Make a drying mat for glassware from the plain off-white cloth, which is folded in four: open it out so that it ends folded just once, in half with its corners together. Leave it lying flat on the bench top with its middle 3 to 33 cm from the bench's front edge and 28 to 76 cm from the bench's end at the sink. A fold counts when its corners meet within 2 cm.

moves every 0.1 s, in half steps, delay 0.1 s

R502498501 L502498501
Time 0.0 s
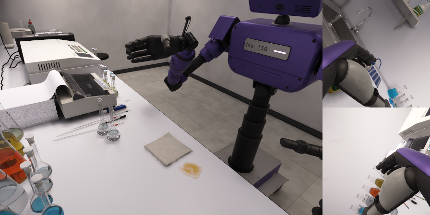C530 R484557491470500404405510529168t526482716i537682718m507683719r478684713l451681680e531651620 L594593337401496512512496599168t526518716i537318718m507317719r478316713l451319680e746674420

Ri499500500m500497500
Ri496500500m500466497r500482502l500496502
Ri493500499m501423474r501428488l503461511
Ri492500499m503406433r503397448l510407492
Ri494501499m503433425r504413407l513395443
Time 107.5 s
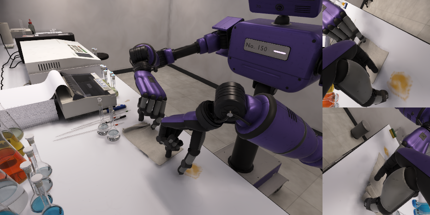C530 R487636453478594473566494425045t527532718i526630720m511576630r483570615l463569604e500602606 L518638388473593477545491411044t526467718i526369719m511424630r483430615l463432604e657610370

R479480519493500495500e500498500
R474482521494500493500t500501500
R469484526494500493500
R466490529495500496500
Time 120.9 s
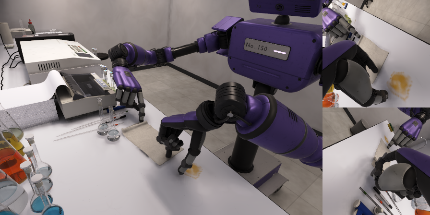C530 R456641477480593470565490425000t557636666i550692712m510570612r483566603l462566595e501603622 L518638388473594477545491411044t526467718i527369719m511424630r483430615l463432604e657610370

R511492489
R513490490 Li499500500
R514492488
R514492487
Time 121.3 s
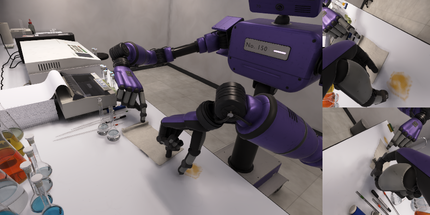C530 R459639475480594471565490425000t557636666i550692712m510570612r483566603l462566595e500602620 L518638388473594477545491411044t526467718i526369719m511424630r483430615l463432604e657610370

R514494487
R514496487e499498471
R514498487
R514500487
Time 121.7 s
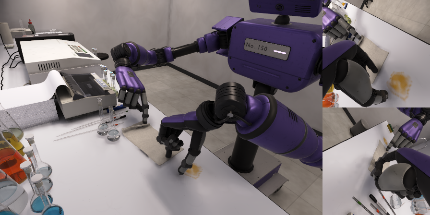C530 R461639471480594471565490425000t557636666i550692712m510570612r483566603l462566595e500602618 L518638388473594477545491411044t526467718i526369719m511424630r483430615l463432604e657610370

R515504485
R515506485 Li500499501
R514504487
R514502488
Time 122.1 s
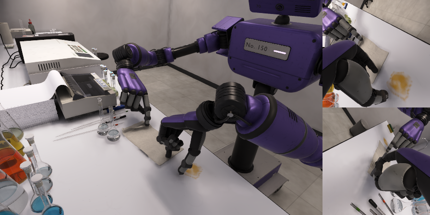C530 R464640468480594471565490425000t557636666i550692712m510570612r483566603l462566595e500602616 L518638388473594477545491411044t526467718i526369720m511424630r483430615l463432604e657610370

R514502488 Li501500500
R513500490
hold
hold
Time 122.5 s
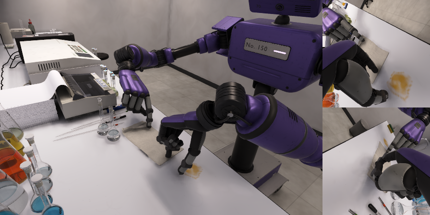C530 R467641465480594471565490425000t557636666i550692712m510570612r483566603l462566595e501603615 L518638388473594477545491411045t526467718i526369720m511424630r483430615l463432604e657610370

hold
R502498501
Li500500499
hold
R502496501
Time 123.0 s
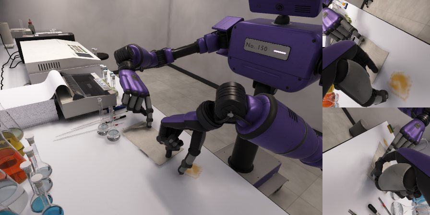C530 R467641465480594471565490425000t557636666i550692712m510570612r483566603l462566595e501603615 L518638388473594477545491411044t526467718i527369719m511424630r483430615l463432604e657610370

R503492499
R504490495
R508490492
R509496493
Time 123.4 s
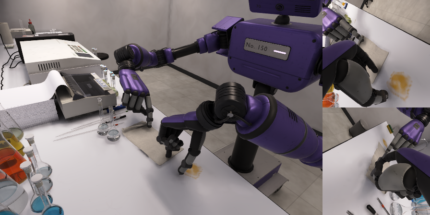C530 R467639464481594470565490425000t557636666i550692712m510570612r483566603l462566595e500603614 L518638388473594477545491411045t526467718i526369719m511424630r483430615l463432604e657610370

R509502493
R506504496 Li500500501
R503504499
R501502503
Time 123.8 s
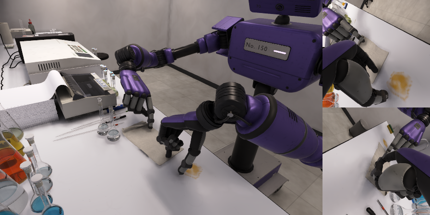C530 R468640463480594471565490425000t557636666i550692712m510570612r483566603l462566595e501603613 L518638388473594477545491411044t526467718i526369719m511424630r483430615l463432604e657610370

R498500506
R493498510
R493498512
R492500514
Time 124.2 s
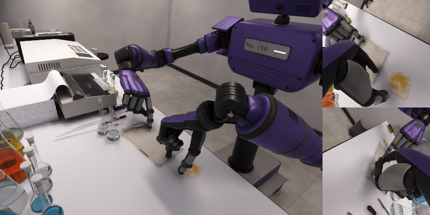C530 R467641464480593470565490425000t557636666i550692712m510570612r483566603l462566595e501603614 L518638388473594477545491411044t526467718i526369720m511424630r483430615l463432604e657610370

R492500514
R492498514 Li499500500
R490498513500500500500
R490498513
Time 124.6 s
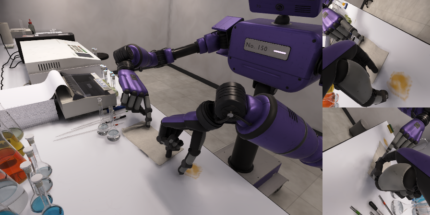C530 R465641467480593470565490425000t557636666i550692712m510570612r483566603l462566595e501604616 L518638388473594477545491411044t526467718i526369720m511424630r483430615l463432604e657610370

R493498512
R496496509500500500500
R498496504
Li501500500
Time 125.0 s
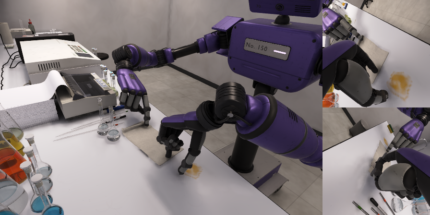C530 R463641469481593470565489425000t557636666i550692712m510570612r483566603l462566595e501604617 L518638388473594477545491411044t526467718i526369720m511424630r483430615l463432604e657610370

Li501500499
hold
L502488501
R502494501 L502468501
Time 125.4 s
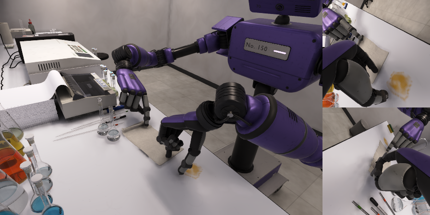C530 R463641469481593470565490425000t557636666i550692712m510570612r483566603l462566595e501604617 L518638388473594477545491411044t526467718i527369719m511424630r483430615l463432604e657610370

R502492501 L501462503502494501500
R504488502 L501474503504484502500i500500501
R504488502 L502490501506476501500
R503488499 L502496501510472502500
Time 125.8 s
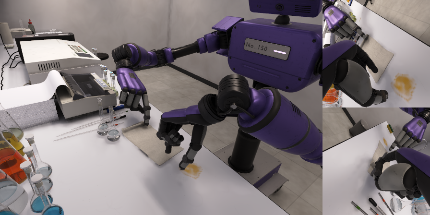C530 R463639469481593470565489425000t557636666i550692712m510570612r483566603l462566595e501603617 L518632388475594477552493415045t526467718i527369719m511424630r483430615l463432604e657608370

R503490499e498492475 L503496503509468504500
R503492499 L505498504509468504500
L506496507509468504500
R504496500 L508498506510468502500
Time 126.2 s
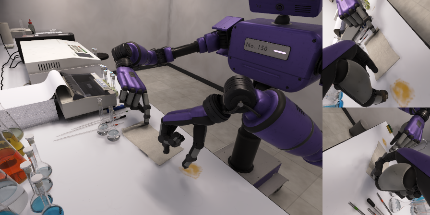C530 R463638468481593470565490425000t557636666i550692712m510570612r483566603l462566595e500601616 L519632389479595478572500430044t526467718i527369720m511424630r483430615l463432604e661612370

R505498498499500497500 L508498506510468502500
R506496496 L508498508509468504500
R504496495 L509500508509470504500
R506496496500500500500 L509498508510470502500
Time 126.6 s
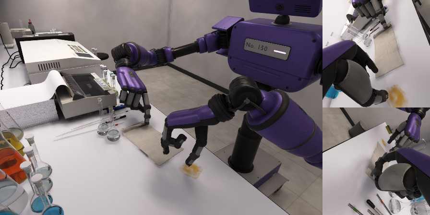C530 R464638468482594470565488425000t557636666i550692712m510570612r483566603l462566595e500602616 L520632390482597481587507452044t526467718i527369720m511424630r483430615l463432604e665617370

R506498496501500498500 L511498509508468501500
R507498494 L511498511508468501500
R507498494498500499500 L512500512508470501500
R508496492498500499500 L515500511508470501500
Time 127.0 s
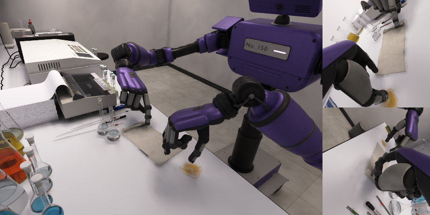C530 R465638466483594470565488425000t557636666i550692712m510570612r483566603l462566595e500601614 L522632392485598485597511477044t526467718i527369720m511424630r483430615l463432604e667622371

R509498493499500497500 L516500513508468501500
R509496493 L516500513509470499500
R508498492 L512500512507474499500
R508498492500500500500 L513500510505478498500
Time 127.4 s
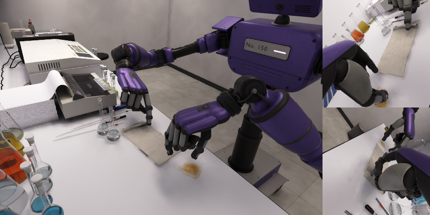C530 R466638464485594470565487425000t557636666i550692712m510570612r483566603l462566595e500602613 L526633394486598489599514502044t526467718i527369720m511424630r483430615l463432604e669627374

R507498494 L511500509503482497500
R505496498 L508498508503488499500
R504496500 L504498506501494498500
L503498503
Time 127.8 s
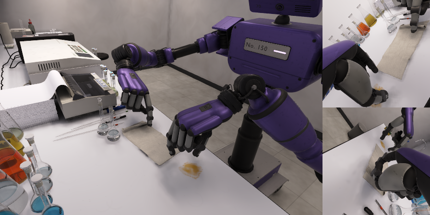C530 R467637463485594470565487425000t557636666i550692712m510570612r483566603l462566595e500602611 L527633396487599491598515516044t526467718i527369720m511424630r483430615l463432604e668630376

hold
hold
hold
Lt508497500i500494500m500500502
Lt551471496i501471499m498496530r500501509l501500503
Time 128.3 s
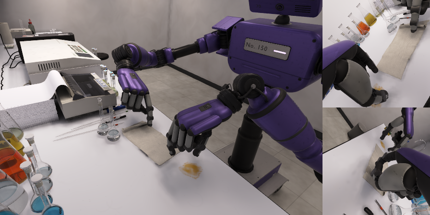C530 R467637463485594470565487425000t557636666i550692712m510570612r483566603l462566595e500602611 L527633396488599491598514516044t526467718i527369720m511424630r483430615l463432604e667630376

Lt585434474i504426484m495453578r497484561l500501523
Lt582402445i513401461m495362577r489410594l487462570
Lt533390424i515421458m498327524r487332553l470388565
Lt484411433i515457468m501360467r491346500l462361519
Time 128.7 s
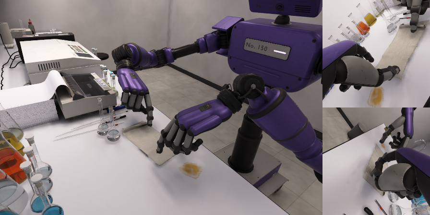C530 R467637463485594470565487425000t557636666i550692712m510570612r483566603l462566595e500602611 L527633396488599491598514516045t613406694i531296705m506373712r480411682l463430636e667630376

Lt480455464i508484485r497416468l478403481
Lt489489493i504496497m501484485r500481485l495467481
R502498501 Lt498509513i503510511m500533523r501513509l502498499
Lt487522526i504534529m501633536r505587531l505535520
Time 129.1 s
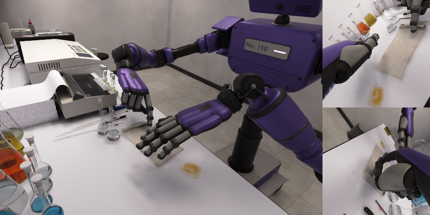C530 R467637463485594470565487425000t557636666i550692712m510570612r483566603l462566595e500602611 L527633396488599491598514516053t606322630i546252672m507234681r470258682l429296659e667630376

Lt470530529i504542531m502686472r511661488l522611510
Lt460530520i503532521m502648408r511651417l530634452
Lt466519509i501517509m501562406r514579393l523592417
Lt481508503i500514507r503515440l511528432
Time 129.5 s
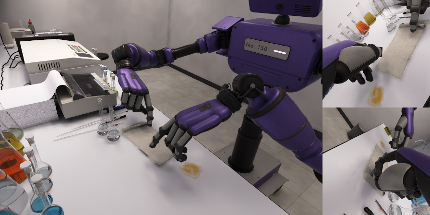C530 R467638463485594470565487425000t557636666i550692712m510570612r483566603l462566595e500602611 L528633396489599491598513516000t575353663i551294706m509424664r481421671l448408667e667629376

Lt495504501i499511505m500501488r498499481l504499473
Lt500503501m500498491r500499494l502499492
L502502501t500503500
R502500501 L504504500
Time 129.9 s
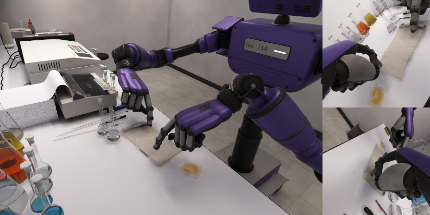C530 R467638463485594470565487425000t557636666i550692712m510570612r483566603l462566595e500602611 L527633396488599491598514516000t558362666i550307712m509431616r483435606l461435597e667629376

R503504499 L510510498
R504508500499500497500 L512516497
R504508500 L512522497
R503508499 L510526496
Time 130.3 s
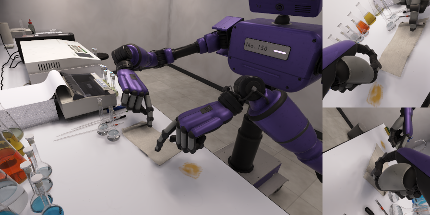C530 R468639462486594470565486425000t557636666i550692712m510570612r483566603l462566595e501603611 L529636395488599491598514516000t557363665i550308712m509429612r483434603l462435595e670631376

R503510499 L510526498
R504512500 L510526498
R504510500 L507522499
R504506500 L504518500
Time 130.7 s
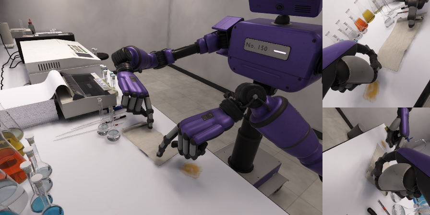C530 R468642462486594470565486425000t557636666i550692712m510570612r483566603l462566595e501604611 L531642394488599491598514516000t557363666i550308712m509429612r483434603l462435595e674634376

R504504500 L504514502
R504502502 L504510502
L502504501
R502498501 L502504501
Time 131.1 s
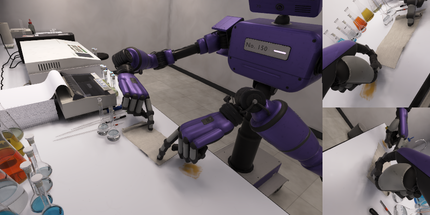C530 R468643462486594470565486425000t557636666i550692712m510570612r483566603l462566595e501605611 L531645394487599491598514516000t557363666i550307712m509429612r483434603l462435595e676636377

hold
L502502501501500498500
hold
R505498504500502500500 L499500497499502497500
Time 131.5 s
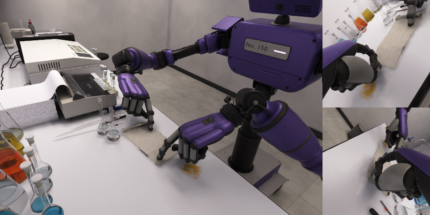C530 R468643462486594470565486425000t557636666i550692712m510570612r483566603l462566595e501605611 L531646394486599491598515516000t557363666i550307712m509429612r483434603l462435595e677637377

R511498509502506501500 L493500495500506496500i501502501
R521500513502510501500 L489498491498510495500
R528500516501512498500 L485498489497514497500
R533500519500512496500i501500500e503508519 L481500488496516498500
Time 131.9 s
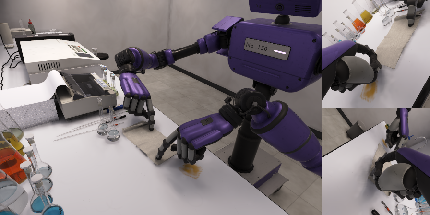C530 R470643463484594471561487422000t557636666i550692712m510570612r483566603l462566595e502606614 L530645393487599491598514511000t557363666i551307712m509429612r483434603l462435595e676635376

R535500519502514496500 L479502487498516499500
R539498516502514496500 L477502488498516499500i500502501
R539500515502514496500 L477502488496516498500
R538500514502514496500 L478502491496516498500
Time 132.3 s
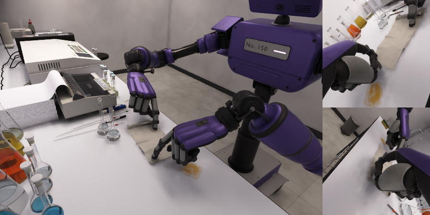C530 R478644467483595474551486415000t557636666i550692712m510570612r483566603l462566595e502607623 L524645390486599491599514498000t557363666i551307712m509429612r483434603l462435595e674632374

R536500513502512496500 L480502491498514499500
R533500510500510496500 L482502492498512499500
R525500507500508496500 L484502496496510498500
R517500505502504496500 L492502499496506498500
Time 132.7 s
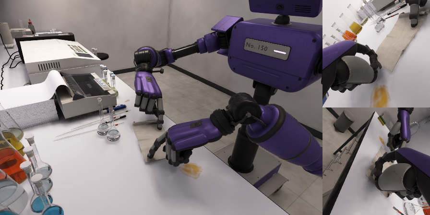C530 R486644470482596476541485410000t557636666i550692712m510570612r483566603l462566595e503608629 L519645388485598491598514486000t557363666i551308712m509429612r483434603l462435595e671629374

R510498502 L497504501498502499500
hold
hold
R502500501500500500500 Li499502501
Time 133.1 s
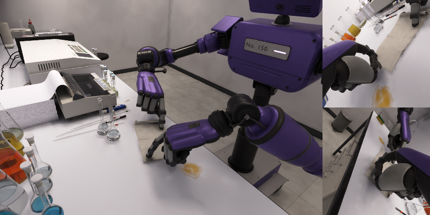C530 R488644470483596477539485409000t557636666i551692712m510570612r483566603l462566595e503608630 L518645388484598491597514483000t557363666i551308712m509429612r483434603l462435595e670628374

hold
R502498501
R506498502500502500500 L497500501497502497500
R514500504501506498500 L494500499495506496500
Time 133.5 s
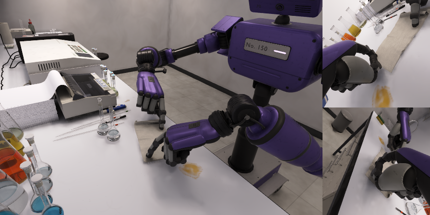C530 R488644470483596477539485409000t557636666i551692712m510570612r483566603l462566595e503608630 L518645388484598491597515483000t557363666i550308713m509429612r483434603l462435595e671628374

R524500504501510498500 L487500499495510496500i500502500
R531498504501510498500 L483500499496512498500
R535500504501512498500 L481502498496514498500i501501500
R538500503501514498500 L480502500496516498500
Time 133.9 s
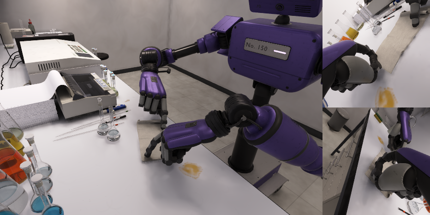C530 R492644471484596479532485407000t557636666i550692712m510570612r483566603l462566595e504609632 L515644387484598490596514476000t557363666i549309713m509429612r483434603l462435595e668626374

R541500500502514496500 L478500501496518500500
R544500499502516496500 L475502502496518500500
R547500496502516496500 L475502502496518500500i501500500
R550500495502516496500 L474500504494520499500
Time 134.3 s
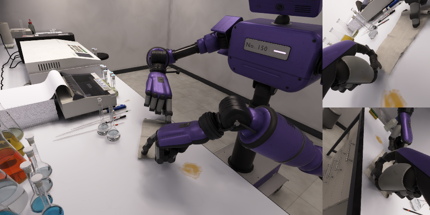C530 R501644471483597481519484403000t557636666i550692712m510570612r483566603l462566595e505611633 L510644387482598490592513462000t557363666i550308712m509429612r483434603l462435595e663623374

R551500491502518496500e500512470 L473502506493520501500
R550500489501518494500 L473502508495522502500
R550500484501516494500 L474502511495522502500
R548502484502518496500 L474500511495520502500
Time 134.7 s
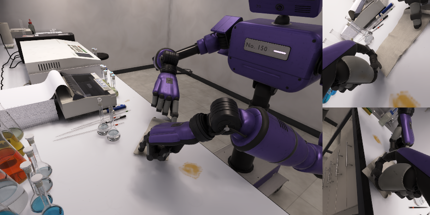C530 R512645470484597483504484401000t557636666i550692712m510570612r483566603l462566595e506614630 L503644388479597491584513447000t557363666i550307712m509429612r483434603l462435595e656619376

R547500481502518496500 L475500513495520502500
R546500478500516496500 L478500515493522501500i500502501
R544500478500516496500 L480500516494520504500
R540502478501516498500 L480500517494520504500
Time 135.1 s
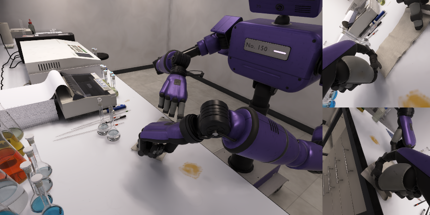C530 R521645466486598485488483402000t557636666i551692712m510570612r483566603l462566595e507619621 L497644390476597492573513433000t557363666i550307712m509429612r483434603l462435595e649615379

R536500476501516498500 L483502514495518502500
R534500476501514498500 L487502516495516502500
R529500478501512498500 L488500517495516502500i501501501
R526500479499512497500 L489500515496514500500
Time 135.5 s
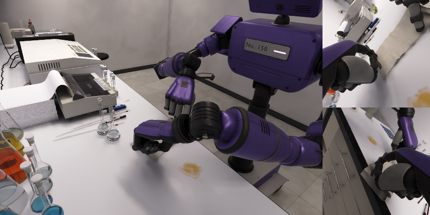C530 R529645461487598486474483405000t557636666i551692712m510570612r483566603l462566595e510623610 L493644394472596494562514423000t557363666i550308712m509429612r483434603l462435595e644613381

R521500481499510497500 L490500513496512500500
R518500484501508498500 L493502512496510500500
R513500490 L497502507496506500500
R508500497500500500500 Li501501500
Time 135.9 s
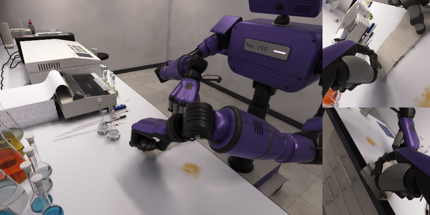C530 R534646456488598486465483408000t557636666i550692712m510570612r483566603l462566595e512626601 L490644396470595496554514417000t557363666i550308713m509429612r483434603l462435595e639610384

L503502503
hold
R502498501
hold
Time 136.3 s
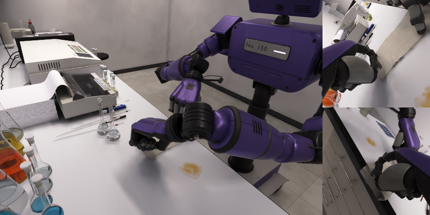C530 R534646456488598486465482408000t557636666i551693712m510570612r483566603l462566595e512627601 L490644397469595496553514416000t557363666i550307712m509429612r483434603l462435595e639610384

Ri499499500 Li502502500
hold
hold
hold
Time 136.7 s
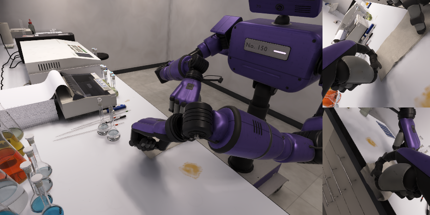C530 R534646456488598486465483408000t557636666i550692712m510570612r483566603l462566595e512626601 L490644397469595496553514416000t557363666i551307712m509429612r483434603l462435595e639610384

R506500502 L507500505i501503501
R510500507i501500500 L510500507i500503501
R518500510 L516500509
R521500513 L521502513
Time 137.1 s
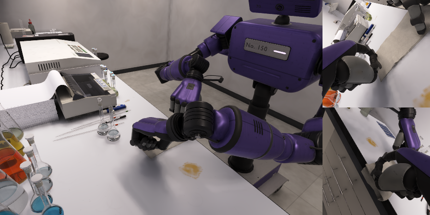C530 R536646456488598486465482408000t557636666i550692712m510570612r483566603l462566595e512627601 L491644397469595496553514417000t557363666i551308712m509429612r483434603l462435595e640611384

R522500514 L524502515498502499500i500502501
R524498515502500501500 L524502515e497498501
R521500513 L522502514
R517500512 L519500512
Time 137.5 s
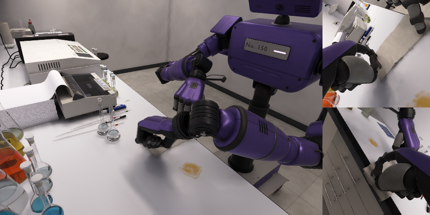C530 R540646459487598486465482408000t557636666i551692712m510570612r483566603l462566595e513628602 L495644400469595496553514416000t557363666i550308712m509429612r483434603l462435595e644614382

R514500508 L514502508
R509498504e496494498 L508502506i501501501
R506500502
hold
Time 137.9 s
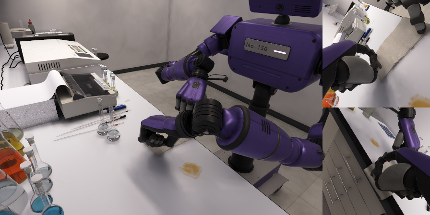C530 R542646461487598486465482408000t557636666i551692712m510570612r483566603l462566595e513628602 L498644402469595496553514416000t557363666i550308712m509429612r483434603l462435595e647615381

hold
Ri500499501
hold
hold
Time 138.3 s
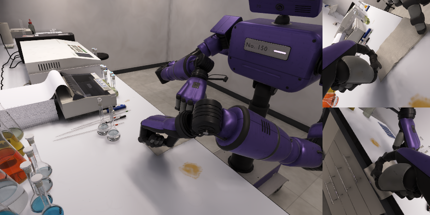C530 R542646461487598486465482408000t557636666i551693712m510570612r483566603l462566595e513628602 L498644402469595496553514416000t557363666i550308713m509429612r483434603l462435595e646615381

Li502501501
hold
R499500497i499498501 L500502500
R494500493 L496502494i501502500
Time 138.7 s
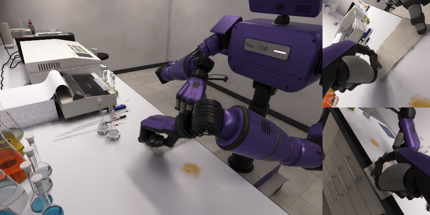C530 R542646461487598486465482408000t557636666i551693712m510570612r483566603l462566595e513628602 L498644402469595497553514416000t557363666i551307713m509429612r483434603l462435595e646615381

R486500487 L488502488
R478500480 L478502480
R472500475i500499500 L472502473i499502500
R471500472 L471500470
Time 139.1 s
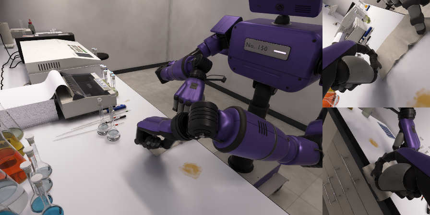C530 R538646457487598486465482408000t557636666i550692713m510570612r483566603l462566595e513627601 L494644398469595497552514416000t557363666i552307712m509429612r483434603l462435595e643613382

R471500470 L471500470i499503501
R469500470 L469498470i499503501
R469500470 L469500471
R469502471 L469500471
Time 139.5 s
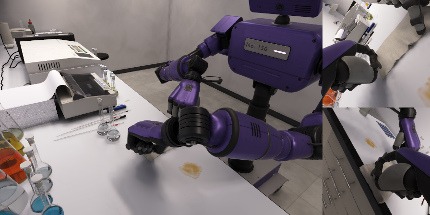C530 R531646450488598487465483408000t557636666i550692712m510570612r483566603l462566595e512625597 L487644391470595498552514416000t557363666i551308712m509429612r483434603l462435595e636606385

R469502471 L471498472i499502501
R471500472e498490484 L471498472
R472500473 L473498476
R476500479 L481498479
